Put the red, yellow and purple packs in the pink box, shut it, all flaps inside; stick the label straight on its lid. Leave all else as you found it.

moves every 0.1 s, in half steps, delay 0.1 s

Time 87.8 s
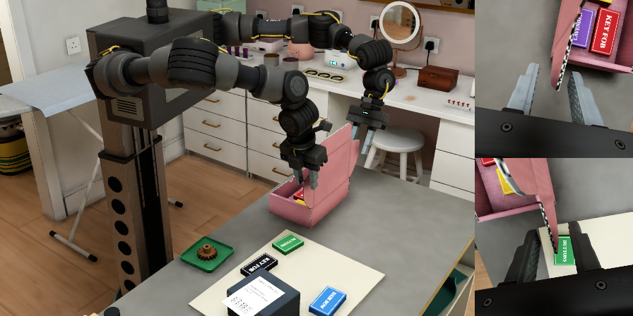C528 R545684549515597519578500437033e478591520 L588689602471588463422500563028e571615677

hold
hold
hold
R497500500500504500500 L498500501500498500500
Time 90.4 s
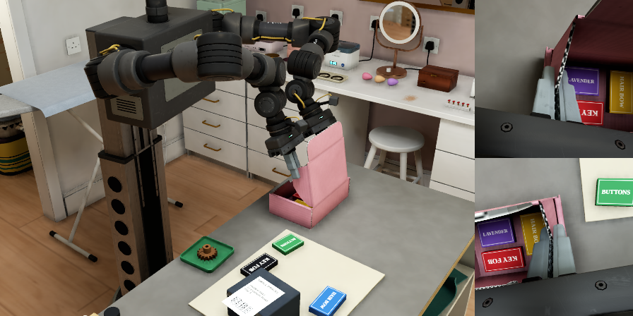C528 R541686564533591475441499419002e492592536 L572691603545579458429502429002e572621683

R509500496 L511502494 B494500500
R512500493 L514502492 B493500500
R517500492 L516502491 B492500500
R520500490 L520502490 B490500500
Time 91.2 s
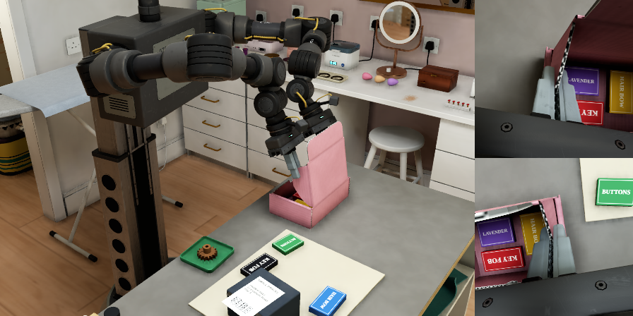C528 R541686564533591476442499419002e486594539 L572691603545579458429502429002e566622687

R529500485 L529502485 B485500499
R529500485 L531502484 B484500499
R532500483e504500509 L531502481 B483500500
R531500481 L533502480 B483500500
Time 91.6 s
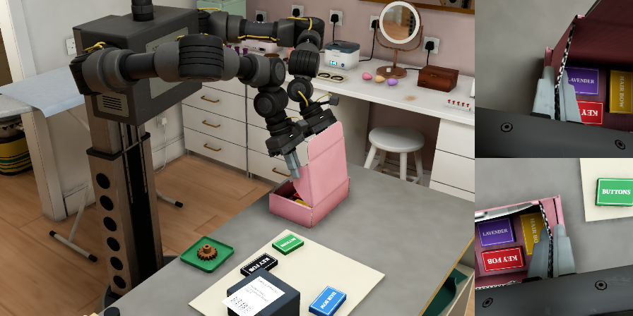C528 R541686564533591476441499419002e481595542 L572691603545579458429502429002e560623690

R532500483 L531502481 B483500500
R534500482 L534502482 B483500500
R532500483 L534502482 B483500500
R531500484 L532502483 B483500500
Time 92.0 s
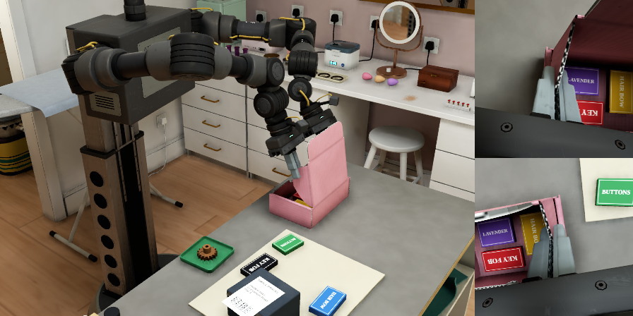C528 R541686564533591476441499419002e476596547 L572691603545579458429502429002e554624691

R532502483 L532502483 B483500500
R531502484 L529502483 B484500500
R528502484 L528502484 B485500500
R526500485 L526502485 B486500500
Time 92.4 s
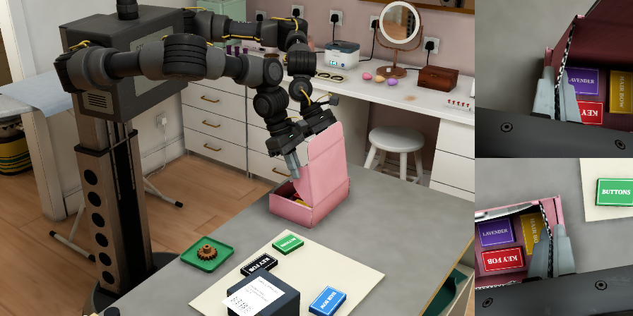C528 R541686564533591476441499419002e471597552 L572691603545579458429502429002e547624693

R525500486 L525502486 B487500500
R523500487 L523502487 B488500500
R520500490 L522502489 B489500500
R518500491 L517502489 B491500500
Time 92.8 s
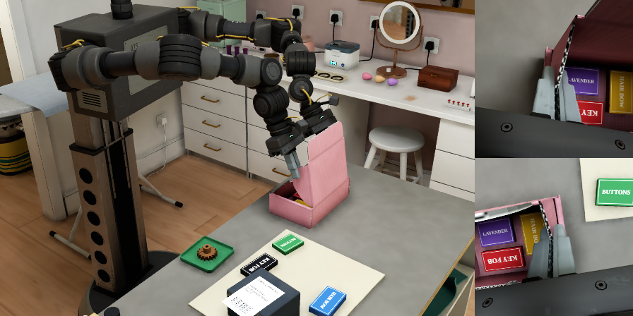C528 R541686564533591476441499419002e468599556 L572691603545579458429502429002e542624693

R514500492 L516502491 B492500500
R512502493 L512502493 B494500500
R509500496 L509502496 B496500500
R506500498 L506502495 B497500500
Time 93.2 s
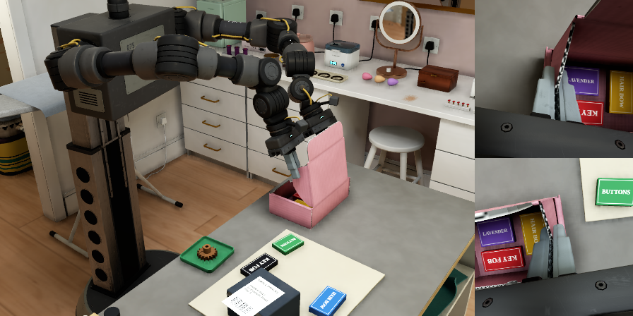C528 R541686564533591476441499419002e466600559 L572691603545579458429502429002e538624693

R503500498
R502500499 L502502499
hold
hold
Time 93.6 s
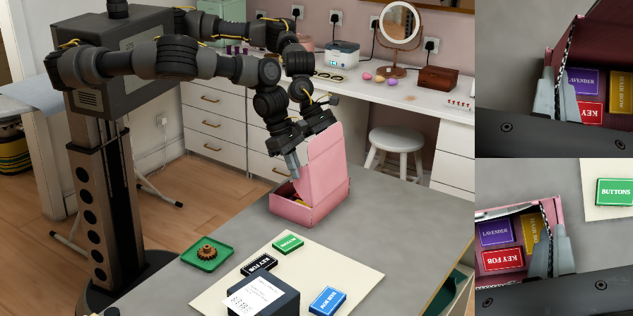C528 R541686564533591476441499419002e465600560 L572691603545579458429502429002e537624693

hold
R495510514492520483500 L490512500486484488500
R489520526486540465500 L480522503472472476500
R484528532480546455500 L475530507463474468500
R485530529482536453500 L477532510463486465500
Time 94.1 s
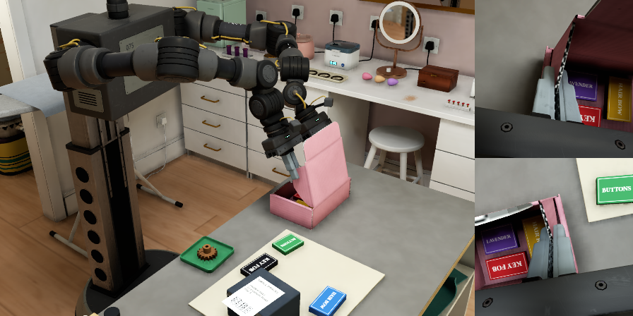C528 R540688565539586466431503427002e466602561 L570692603555571456437501423002e538629695

R487530525480526455500 L483532511468494464500e503528530
R490530520482518461500 L486532511473500468500e500498500
R491526514486512468500 L491528512483506471500e499484478
R493522510487506473513 L496524511491512472500e497494472
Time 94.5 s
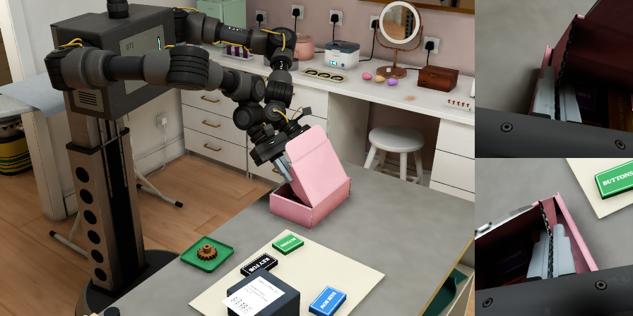C528 R537694570554565447421518442002e471610569 L567698604571544446441496419002e538635700

R496514508491504484500 L499516508495510481500e495502481
R499506506495502494500 Le497502492
hold
hold
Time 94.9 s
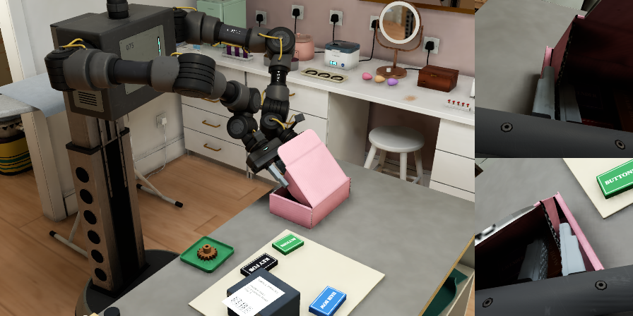C528 R537696572560554441422524443015e474617575 L567701606573530439436501423002e537633696

R487490510
R474476525500498500500e507468525 L500504503502500499500
R467466530497490502500e504440532
R467462520492478509500e496432511
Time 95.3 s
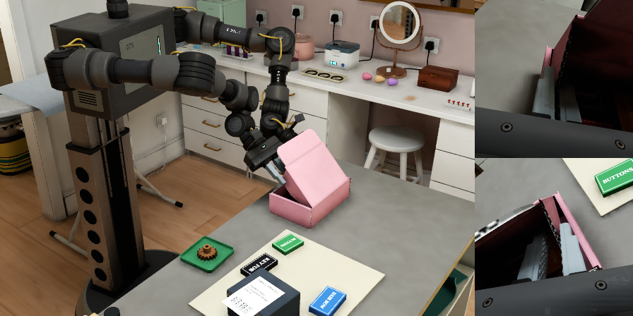C528 R534695574560554441422524442015e474614577 L567701606573530439436501423002e537633696

R470462500485462514500e480432467
R474464479480446520500
R475468471477438523500e438444376
R477468470477436523500e417454355
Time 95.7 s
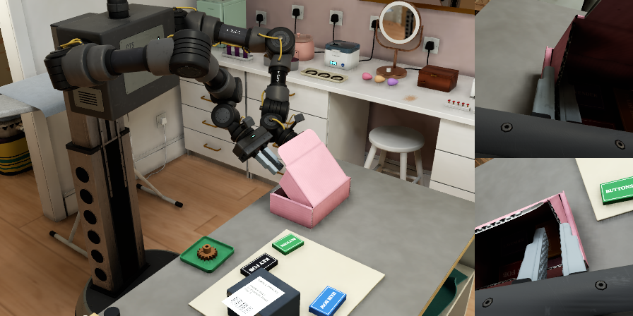C528 R528687576569555452437512423015e471601572 L567701606574530439436502423002e537633696

R477466473477434523500e401460354
R478464474477434523503e387464362
R485466481477432523500e382492369
R497468487479432521509e389522384
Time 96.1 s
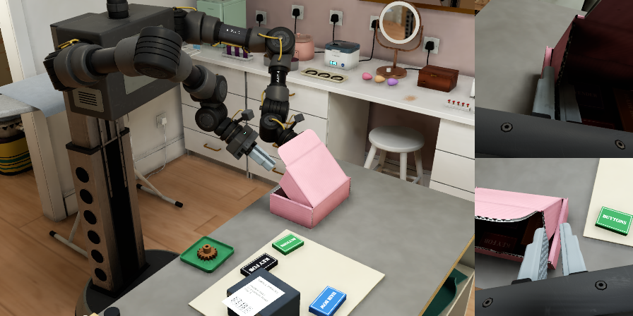C528 R524681570575560474475490404015e454592546 L567701606574530440436502423002e537633696

R516470491479432521500e417520420
R529472495476432521507e455500464
R541474504476432521500e488482497
R546476508477432523507e511474517
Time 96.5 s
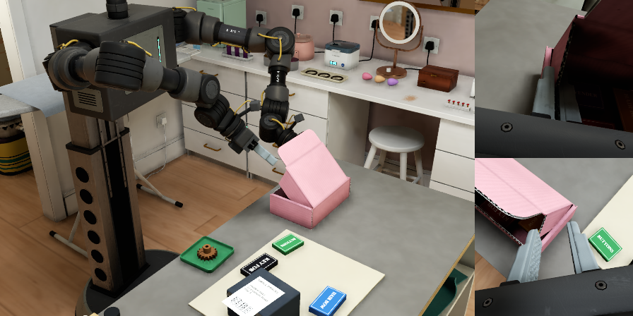C528 R525675568572569498523474406031e438594530 L566701606574530440436502423002e537633696

R547478509477434523500e528470534
R547480512477434523500
R548490534482452516500 L500502500500500503500
R553498560492476509500
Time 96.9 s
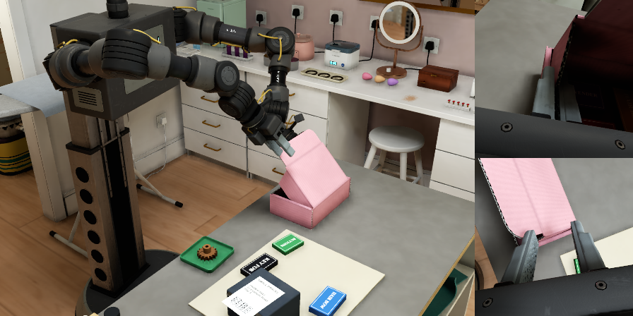C528 R534671570557581516565467432038e443589536 L567701606574530440436502423002e537633695

R559508584
R560512592
R541522584
R513532566
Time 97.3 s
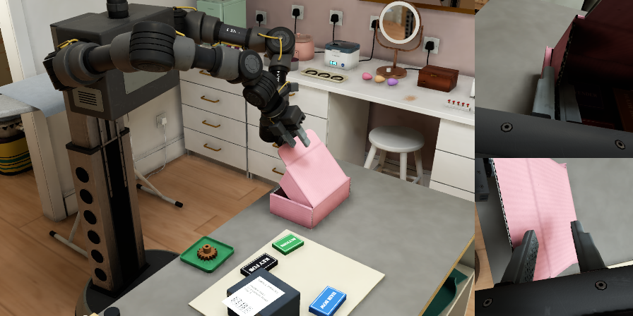C528 R546671584551584519574468441038e456590549 L567701606574530440436501423002e537633696

R495538539
R490544523
R496548508
R504546502
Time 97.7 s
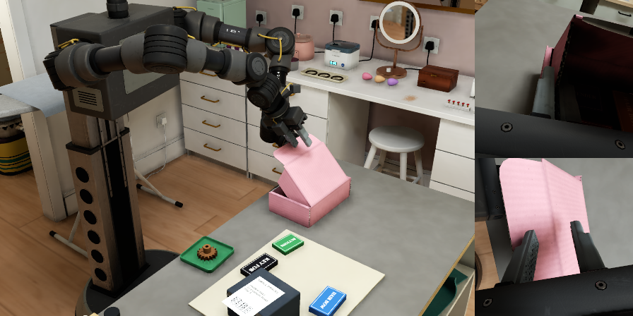C528 R547677593552584518573467440037e460594554 L567701607573529439436500423002e537633696

R509538496 L498500497
R512532493
R514528489
R514524489
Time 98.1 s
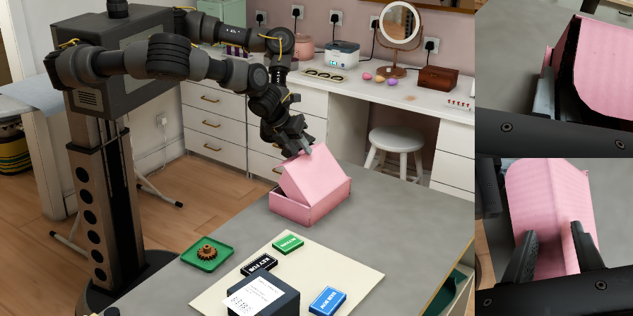C528 R548684593551584518574468441038e462598554 L567701607573530439436500423002e537634696

R514518489
R511514492499500498486
R508506491
hold
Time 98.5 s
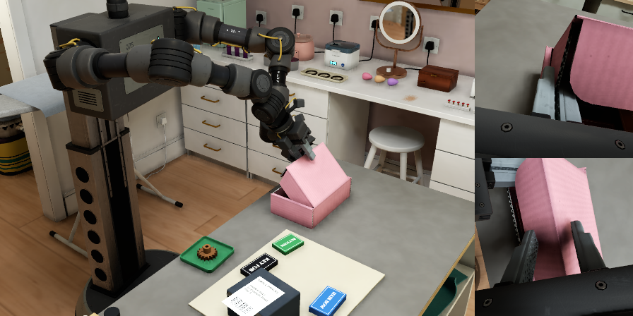C528 R550687591551584519574468441038e463601555 L567701606574530440437501423002e537634696

hold
R502504499
hold
hold
L497502500501502502511
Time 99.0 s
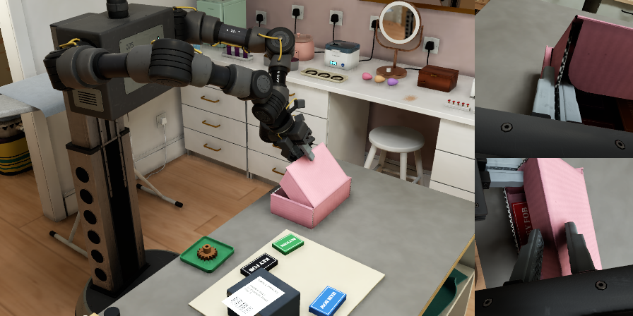C528 R550687591552584518574467441026e463601555 L567701606574530440437501423002e537634696

R502506499 L494500502
L480498513e503510520
L465494527e504518532
R500508497e501500502 L455492540e504514535
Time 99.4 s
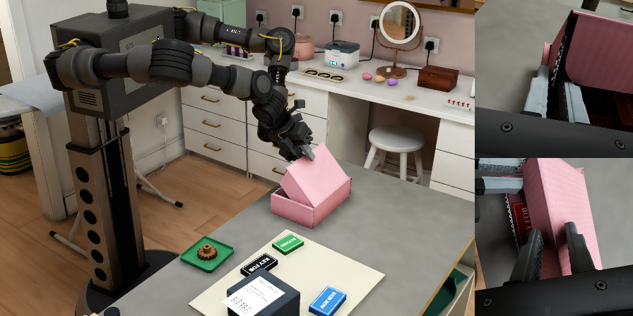C528 R551687591552583518574467441026e463601555 L564701608573531439436501423013e537634697

R499508498e500498500 L462490546e504508532
R494514502494500492500e499502498 L499486564501500502500e507508568
R489524506487500483500 L534484577501502502500e508512610
R484534509481502475500e499522488 L552476571501508502500e505506629
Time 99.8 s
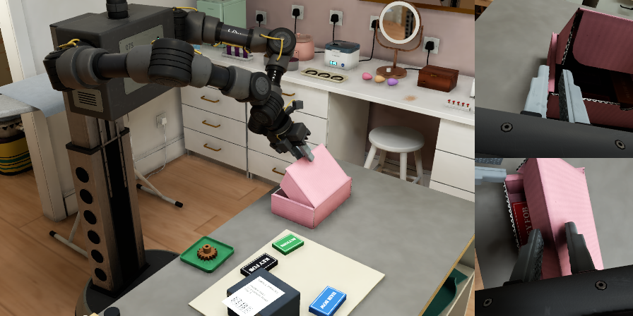C528 R550688591555582516572463442026e463601555 L560698618573532440436501423013e539637706

R484538512478502471500e500538487 L541472547504518502500e499492617
R484540512474500469500e504548492 L521466504511534504500e498474592
R486538508474500469500e504554495 L501462469518546507500e502450552
R486534505479500473500e502558493 L490462454520554507500e507430512
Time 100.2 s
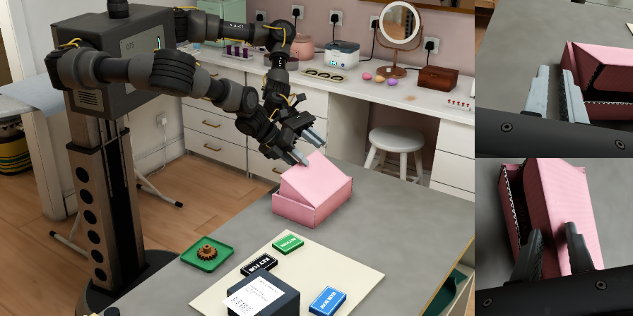C528 R547695594571571503562440449026e463607553 L566692625562537430424504435013e539635728

R490528503484500479510e501548494 L488462451520556510500
R493518500490500487500 L488464454520556510500
L488462454522554509500
L487462457522554509500
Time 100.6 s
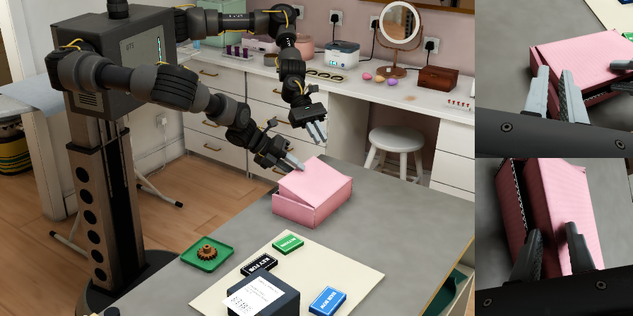C528 R546700595579561497554428456034e464616553 L564685615530550419405506468013e540622729

L487462457522554509500
L487462460520556510500
L486462463519552508500
L492474476512534506500
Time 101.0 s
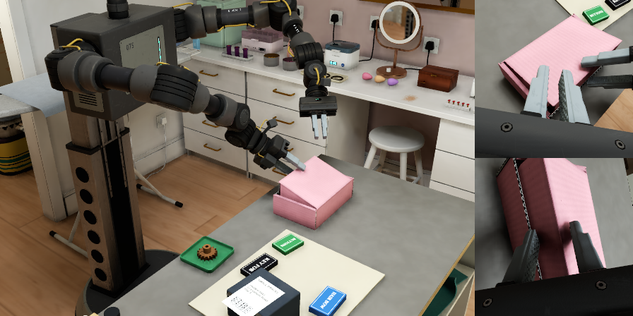C528 R546700594579561497554428456036e463616552 L562678607497562421400502506013e540611718

L496490491507514502500
hold
hold
L498500501
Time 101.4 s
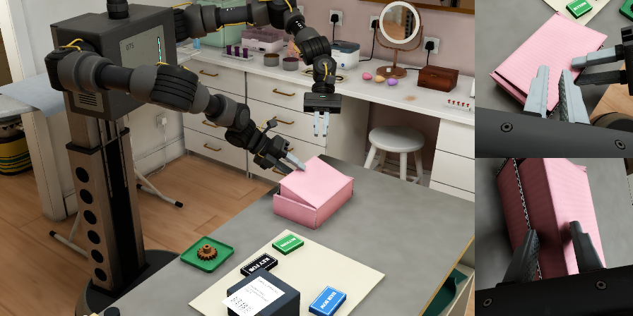C528 R546700594579561497554428456036e463616552 L561675605488565425401500516013e540607711

R498500501500500500514
R495500506498498501500 L499500498
R491510512
R490528513
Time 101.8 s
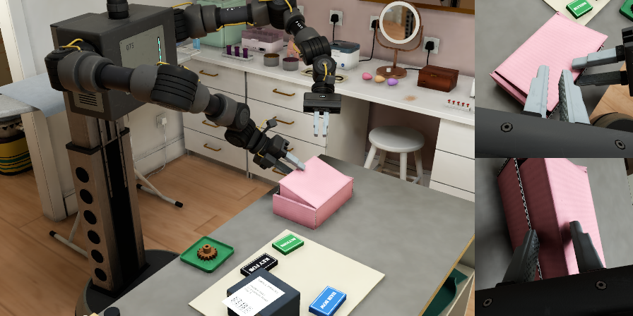C528 R545700595579562497554428457036e464616553 L561675605488565425401500516013e540607711

R488546511500498500500e497550492
R492550506e493558490
R496544501e495546496
R499532498e500526503
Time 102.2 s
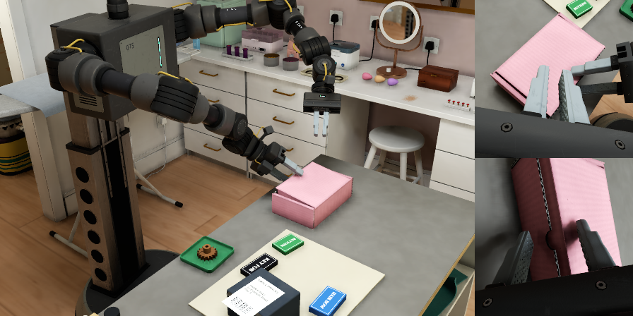C528 R543707597579561498555428457050e463624552 L561675605488565425401500516013e540607711

R497524500e500518503
R497524500
hold
hold
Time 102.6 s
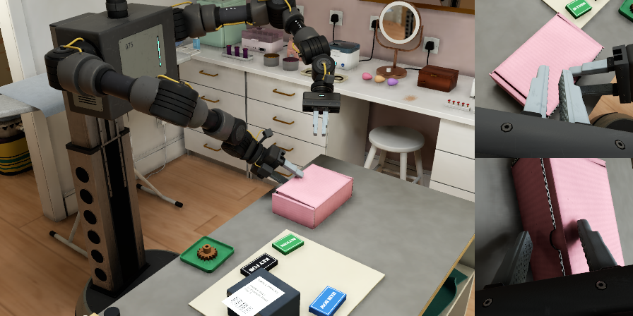C528 R544708597581559497552426458052e463626552 L560675605488565425401500516013e540607711

R490494497 L506518505509506483497
R482470489501502512477 L510534513521512464496
R467462457498514524500 L509544516529516455500e492472466
R453470425495526539460 L507540515529516453500e492478466
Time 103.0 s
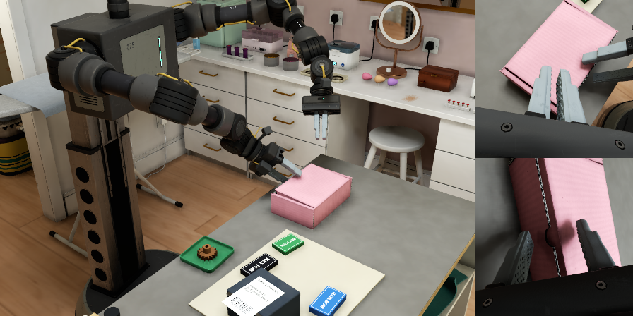C528 R542705595578562496555428457050e462624551 L562680607494572431403513522008e539604709

R442482401491532547500 L508538517529516453500e492484466
R442488398489534548467 L512538519529514453500e492488463
R457500407490528540500 L512540519530514454500e492496460
R473510425493522530500 L511540517529514453492e495506466
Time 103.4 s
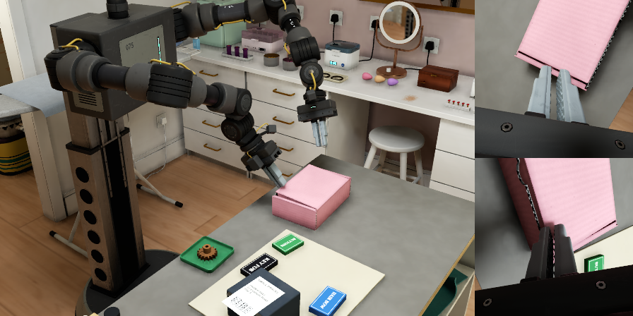C528 R531702577554581478565444448000e461614550 L564688610514583447415537537008e538601702

R488512454496512518500 L509540516528514454500e496516468
L509542516526514458500e496522465
L507546510518510474500
L504550505509504488500
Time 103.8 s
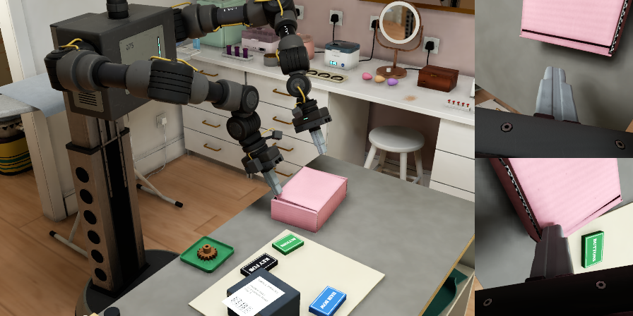C528 R529703570544586473566449445000e462612550 L566695614534585460433552553000e537604695

L503534500
hold
hold
L499500498
hold
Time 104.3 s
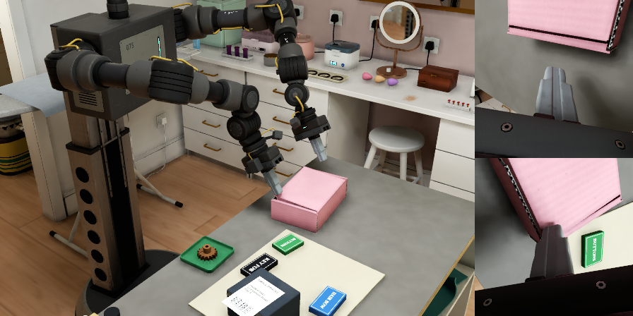C528 R529703570543586473566449445000e462612551 L566701614536585461435553554000e537608693

hold
hold
L500502497
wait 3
R502492506 L492498496500494500500
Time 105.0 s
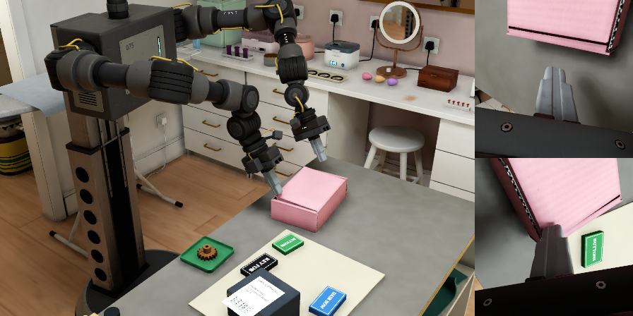C528 R529703570543586473566449445000e462612551 L566701614536585461434553554000e537608693

R504480509500498500500 L483498491500490500500
R504480495499492498500 L476496488500488500500
R497492470498486497500 L476498491500486500500
R494502452498482497500 L476496491500486500500
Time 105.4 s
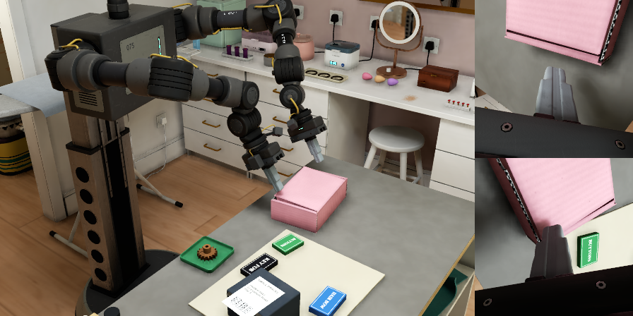C528 R529700570544586474568449448000e462610551 L563701612538585463431553549000e536607690

R495506451498480497500 L474500489502488499500
R499510468 L484506492502492499500
R500514490 L493516498
R501518502 L501520502
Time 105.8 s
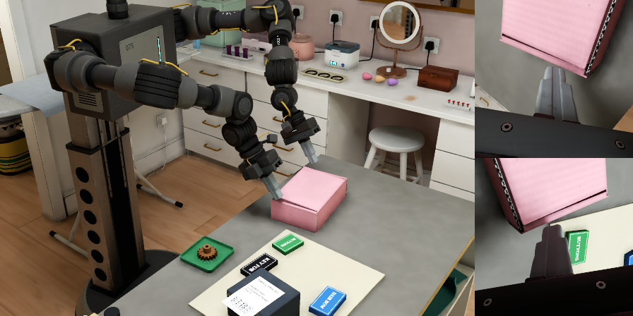C528 R528702562548585478572447455000e455611542 L559701610541585467428553545000e534607686

R502518506 L501520502
R504512505 L498512497
R502504506 L494504492
R502500506 L494498492
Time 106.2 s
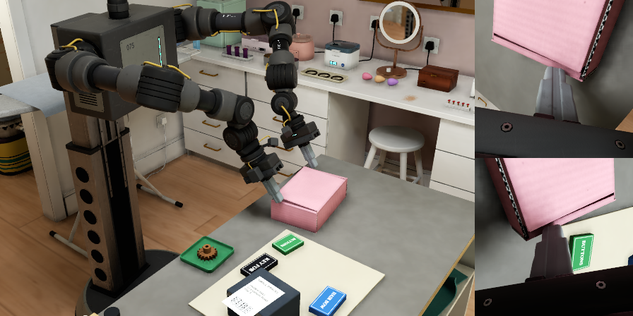C528 R529705563548585477572447456000e456613543 L559705610541585467428553544000e534610684

R504498509 L494498492
R505494506504500505500 L496494495502500506500
R504490502507500510500 L500490497506500511500
R503486500510498513500 L502486496507500512500
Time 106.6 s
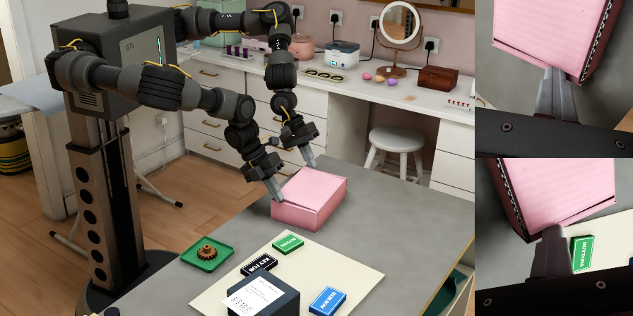C528 R530704564547586479573449455000e457613544 L558704609540586468426551545000e534610683

R501486502507498512500 L500486497507500512500
R501488502506500508500 L498488497
R501494504502500503500
hold
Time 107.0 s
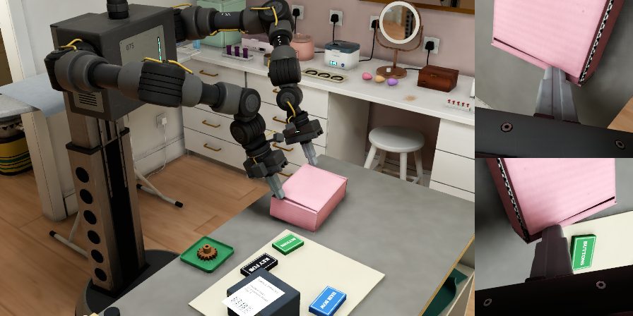C528 R530702563540590483577456453000e457611544 L558702609534590471423544547000e533608682

hold
R501500502
R501504502499500496500 L499502498499502498500
R500508503496500491500 L497508500495502494500
R498512504493500488500 L497512500492500489500
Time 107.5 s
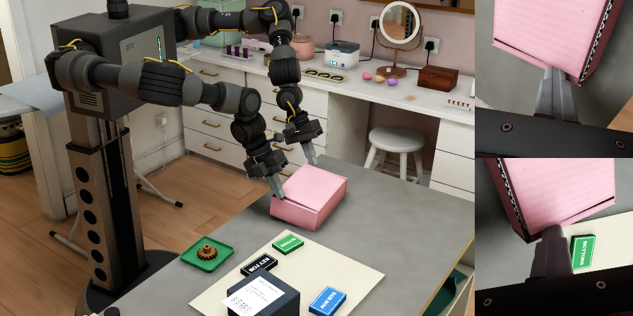C528 R530702563541589482576456453000e457611544 L558702609534589471424544547000e533608682

R498514504493500488500e503508500 L496514501490500487500
R498512501494500489500 L497512502496498488500
R496506495 L502506506503496490500
R495502494 L502504506505496494500
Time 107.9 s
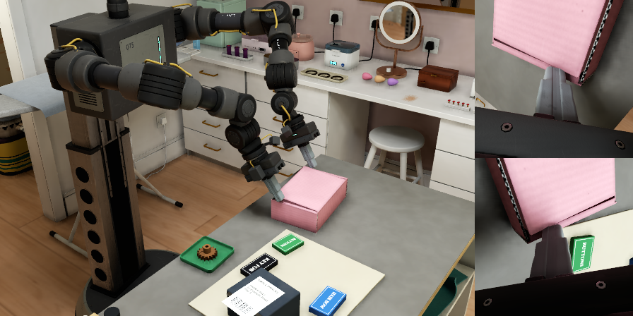C528 R530704564547585478573448455000e457612544 L558704609541585468427552545000e534610683

L504508505
R500500497 L501512502502498499500
L501512502
R502502499 L501516502
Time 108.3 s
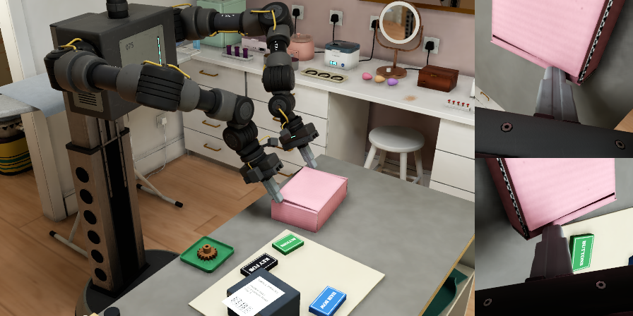C528 R529705563548585478572447456000e456612543 L558705610544585470428553544000e533610681

R503502498 L501520502
R504502499 L501522502
R507502502
R506502505
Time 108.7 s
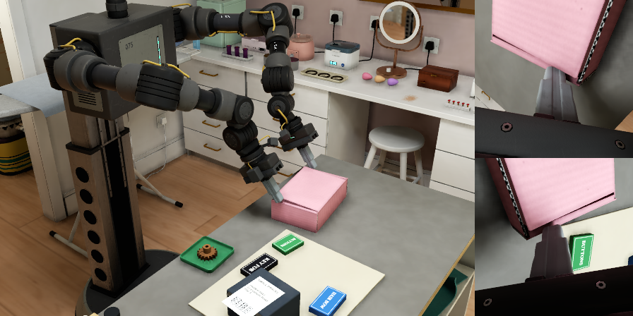C528 R529704563549585478572447456000e457613543 L558705610545584470428554544000e533611681

R508502507
R508500504502500503500
R507496502505500506500
R507492500507500510500
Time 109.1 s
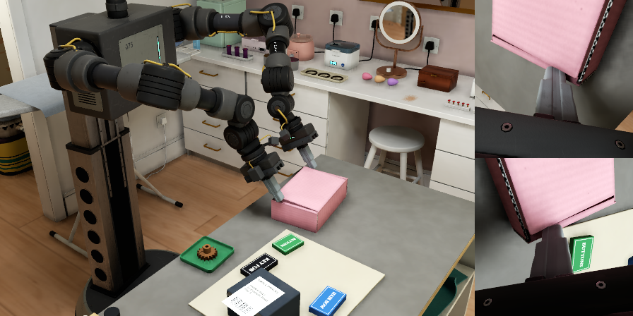C528 R530704564548585478572448455000e457613544 L558705610545584470428554544000e533611681

R506488498507500512500
R504490499506500511500
hold
hold
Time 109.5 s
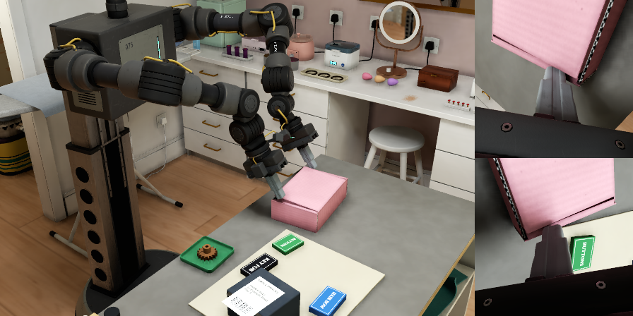C528 R530702564542589482576455453000e458610545 L558705610545584470428554544000e533611681

hold
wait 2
R505504496
R508504497
hold
